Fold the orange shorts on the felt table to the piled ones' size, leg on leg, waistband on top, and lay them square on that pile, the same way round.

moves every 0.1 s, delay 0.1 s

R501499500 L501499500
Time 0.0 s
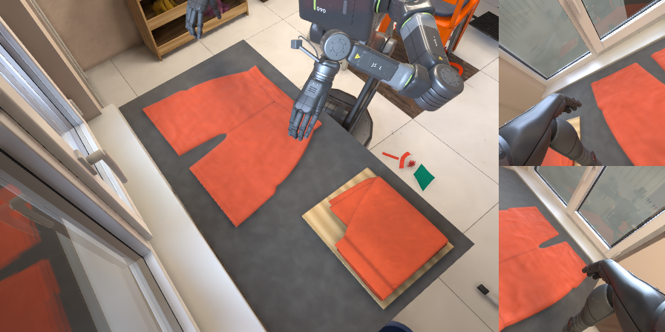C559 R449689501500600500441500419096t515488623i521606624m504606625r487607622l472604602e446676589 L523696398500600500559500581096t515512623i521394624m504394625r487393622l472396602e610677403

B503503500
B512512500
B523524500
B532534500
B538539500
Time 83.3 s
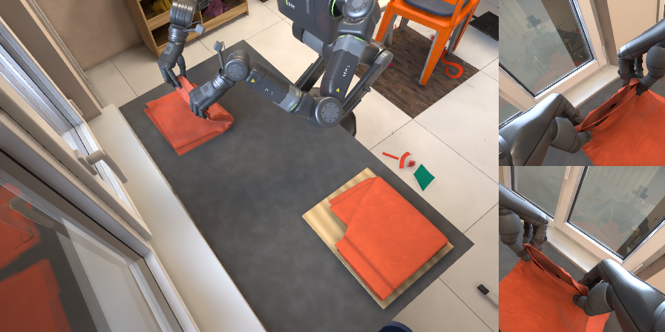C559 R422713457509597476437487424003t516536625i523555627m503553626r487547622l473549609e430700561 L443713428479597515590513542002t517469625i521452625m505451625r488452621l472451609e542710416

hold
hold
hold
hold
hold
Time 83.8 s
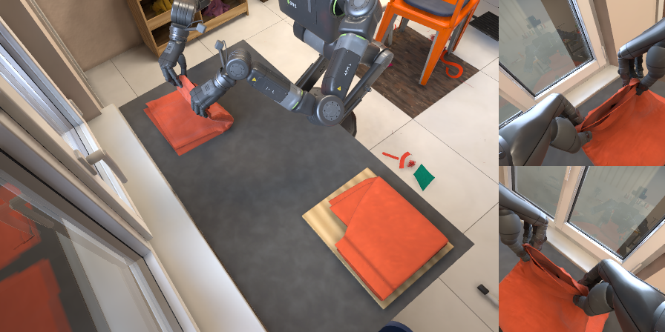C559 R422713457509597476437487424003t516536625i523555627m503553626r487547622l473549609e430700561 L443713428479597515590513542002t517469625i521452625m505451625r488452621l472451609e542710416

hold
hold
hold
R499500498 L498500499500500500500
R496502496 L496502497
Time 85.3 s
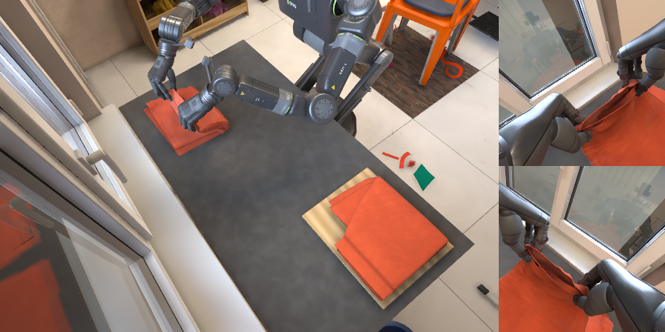C559 R411721448509597476437487423003t516536625i522554627m503553626r487547622l473549609e432702553 L432721420479596515590513542002t517469625i520452625m505451625r488452621l472451609e536709419

R488511490501500499500 L487511490
R488511490 L488511490500500499500
R488511490502500499500 L488512490501500499500
R488512490 L489512490501500498500
R488513490501500499500 L489513490
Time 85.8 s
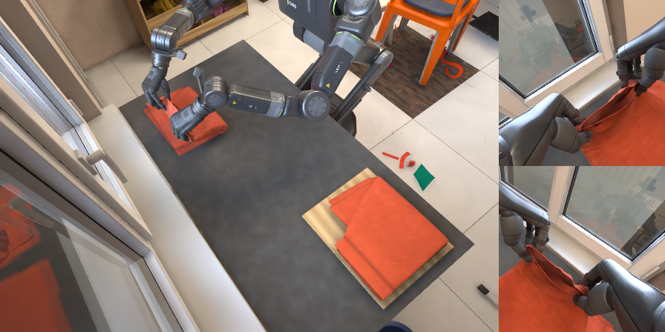C559 R405727443511597478437489423003t516536625i522554627m503553626r487547622l473549609e433702547 L425727415481597516590511542002t517469625i520452625m505451625r488452621l472451609e531708422

R489514491501500499500 L489513491500500499500
R490514492 L490514492
R491514492 L490514492
R491515493 L491515492500500500500
R491515493 L491515492
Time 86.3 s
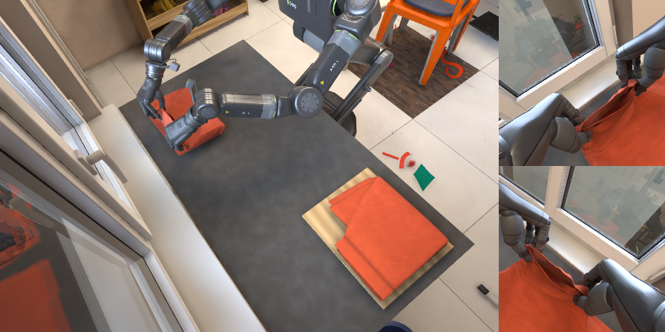C559 R399735438512597479437491423003t516536625i522554627m503553626r487547622l473549609e435702541 L419735410483597517590509542002t517469625i520452625m505451625r488452621l472451609e526706425

R492515494 L493514493
R493513494 L493513494
R495510495 L495510496
R497506497 L497507497
R499503499
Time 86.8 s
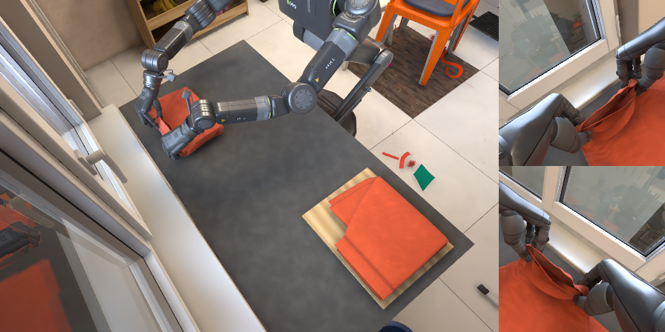C559 R395742435512597479437491423003t516536625i522554627m503553626r487547622l473549609e437702536 L415742408483597517590509542002t517469625i520452625m505451625r488452621l472451609e522705427

R500500500
L501499500
L501499500
hold
hold
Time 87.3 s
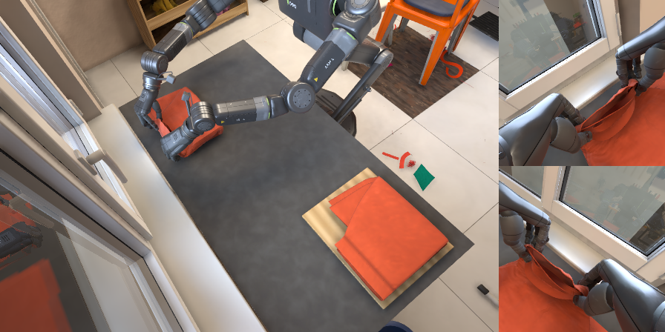C559 R395743435512597479437491423003t516536625i522554627m503553626r487547622l473549609e437702536 L415742407483597517590509542002t517469625i520452625m505451625r488452621l472451609e522705428

hold
R502498501 L502497501
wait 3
Rm501492496 Li499513494m500506497l500499500
Rt500512495i498494497m501502498r499510502l497509502 Lt499486495i500501499m499496500r499491502l497491503
Rt499489500i499516501m500520501r499522502l496525503 Lt498507499i501478503m499480501r499477503l499480504
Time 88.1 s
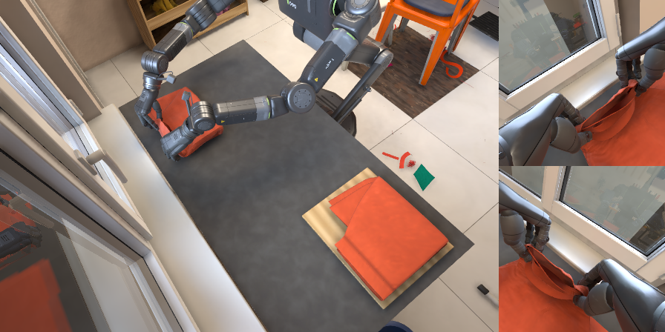C559 R395742435512597479437491423003t516536625i522554627m504553626r487547622l473549609e437702536 L415742407483597517590509542002t517469625i520452625m505451625r488452621l472451609e522705428

Rt499472500i499526500m500532500r500539501l498534501 Lt498523499i501463501m500463500r499467501l499467501
Rt499468500i499528498m500528499r500527499l501526499 Lt498529500i501462499r501475500l502470498
Ri499522497m500517498r502515498l502516498 Li500477497l502480497
Rt500491499i500511498r501507498l503509498 Lt500508500i500493498m500493499r500490499l502490497
Ri500504500 Li500501500
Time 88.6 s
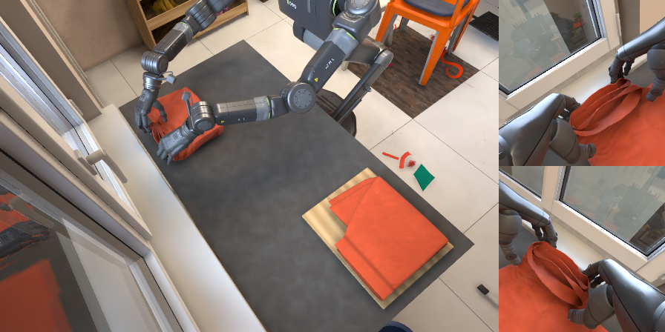C559 R395742435512597479437491423065t515506624i521586625m504587625r487583622l471585610e437702536 L415742407483597517590509542066t515494624i521411625m504414625r488419623l472413610e522705427

Rt500501500
Lt500499500
hold
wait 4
R502498501499500501500 L502498501499500501500
R502497501498500502500 L502498501498500502500
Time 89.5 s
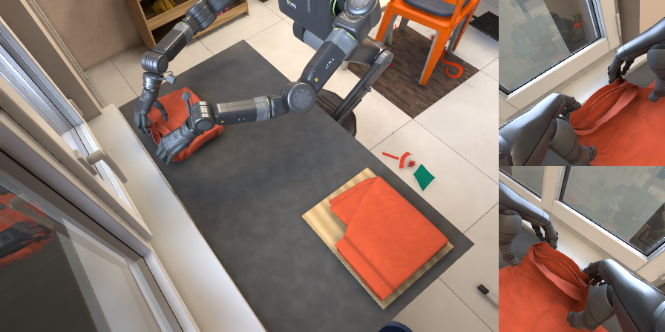C559 R395742435512597478437490423066t515506624i521588626m504588625r487588621l473588609e437702536 L415742407482597517590509542066t515494624i521413626m504413625r487412622l473414610e522705427

R502497502497501503500 L502497502497500504500
R502496502496501504500 L502496502497500505500
R503496502495500506500 L503496502496499506500
R503495501494500506500e498505512 L504496502496499507500
R503496502494500506500 L503496503495500508500
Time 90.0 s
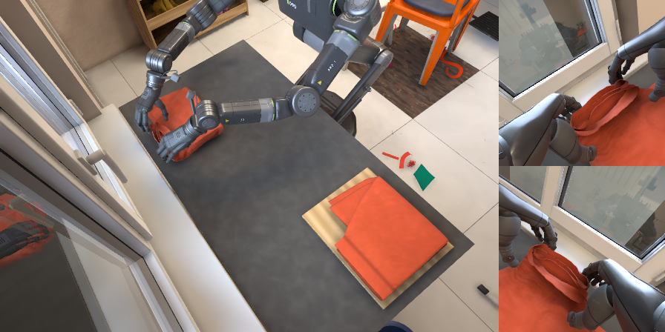C559 R396741435504596472438480424066t515506624i521588626m504588625r487588621l473588609e437706541 L416741408474596511589520542066t515494624i521413626m504413625r487412622l473414610e527710426

R503496502494501506500 L503496503495500508500
R503496502494501506500 L503496503495500507500
R503496502494500506500 L503495503496500507500
R503495501494500506500 L503496503496500507500e511508498
R504497501494500506500 L503496503495500508500
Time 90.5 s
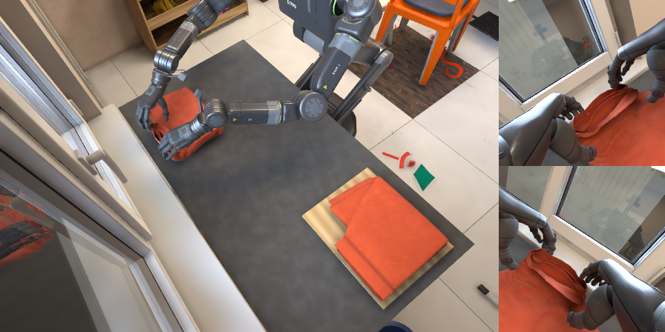C559 R396739436494593463440467427066t515506624i521588626m504588625r487588621l473588609e437710547 L416739408462592504585534540066t515494624i521413626m504413625r487412622l473414610e533715426

R503496501493500506500 L503497503495499508500
R503496502494500506500 L503496503495499507500
R503495502494501506500 L503496503496500506500
R503496502495501506500 L503496502496500506500
R502497501496500504500 L503498501497500505500
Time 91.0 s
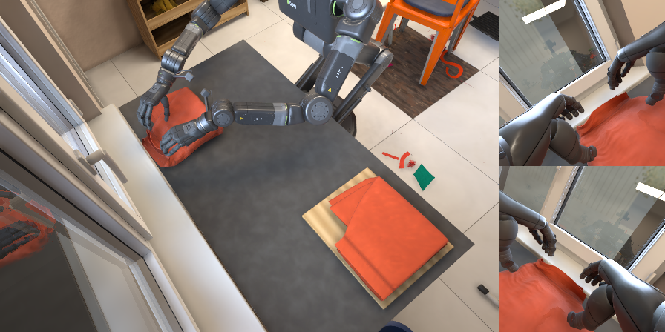C559 R397738436485587454444454431066t515506624i521588626m504588625r487588621l473588609e439715550 L417738409451587497581546537066t515494624i521413626m504413625r487412622l473414610e538720427

R501498501497500503500 L502498501498500504500
L501498501
hold
R501498500 L500498501
hold
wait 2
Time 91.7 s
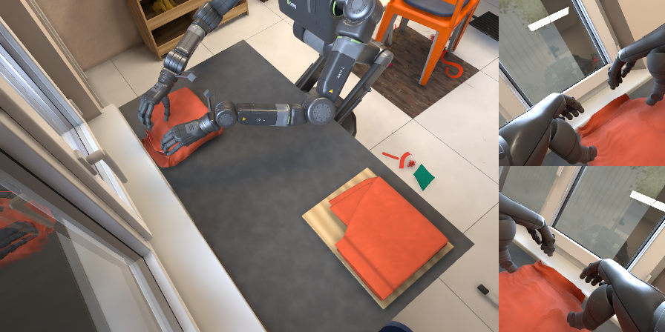C559 R397737436482586452445451433066t515506624i521588626m504588625r487588621l473588609e440716551 L417738409448586495579550536066t515494624i521413626m504413625r487412622l473414610e539722427

hold
R500499499 L499499500
R499500497 L497499500
R498500494 L495500499
R497500493 L493501498
R497500491499500500500 L492501497
R495501491 L491501496
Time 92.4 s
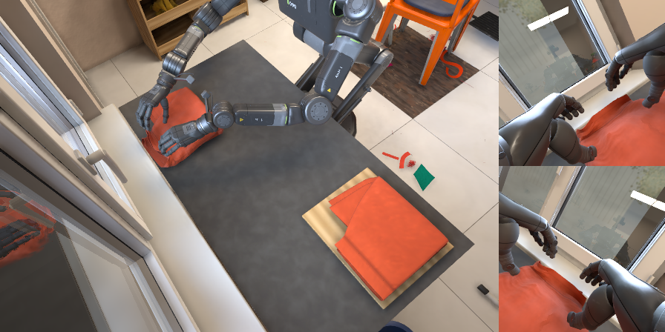C559 R395738433482586451445451433066t515506624i521588626m504588625r487588621l473588609e440715548 L414738409448586496579549536066t515494624i521413626m504413625r487412622l473414610e536720428

R495501490 L490501496
R495501491 L490501496
R494502492 L490501495
R494501492 L491501495499500501500
R493501492499499500500 L491501495
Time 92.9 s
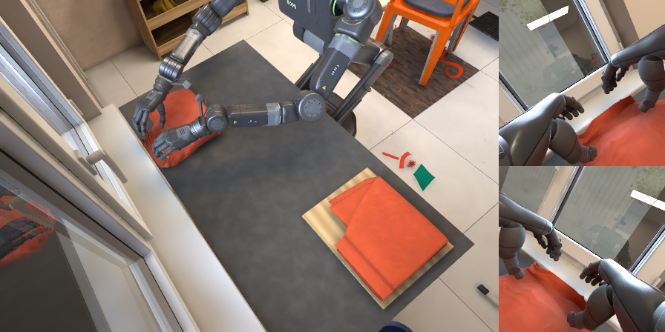C559 R392739428482585451445450433066t515506624i521588626m504588625r487588621l473588609e441713542 L409739406448585495579550536066t515494624i521413626m504413625r487412622l473414610e531717429

R493502492 L492502494
R492502492 L492501494
R493502493 L492503494
R492502494 L492502493
R492502494 L492502493
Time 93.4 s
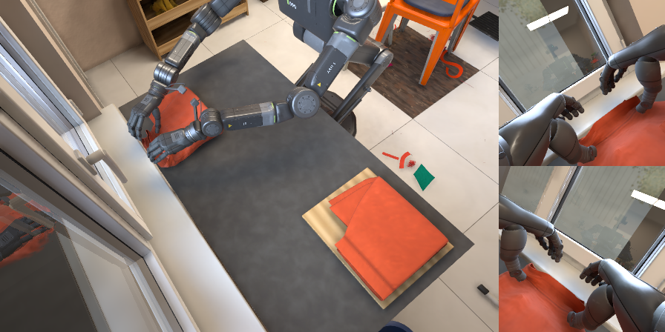C559 R388741424483585450445450433066t515506624i521588626m504588625r487588621l473588609e441709537 L404741403448585495579550536066t515494624i521413626m504413625r487412622l473414610e526713430

R492503493 L493502494
R492502493 L493502494
R493503494 L493502493
R492502494 L492502494
R494502494 L493502494
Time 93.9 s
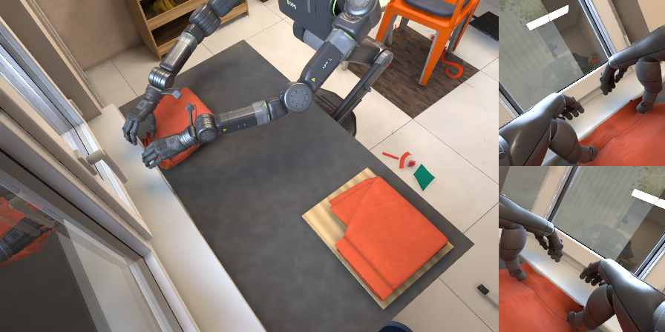C559 R383743421483585450445450433066t515506624i521588626m504588625r487588621l473588609e441704530 L400743400448585495579550536066t515494624i521413626m504413625r487412622l473414610e519707431

R494500495 L494501495
R496500497 L496500496
R497500498 L497500498
L500500499t499499500
Rt500500501
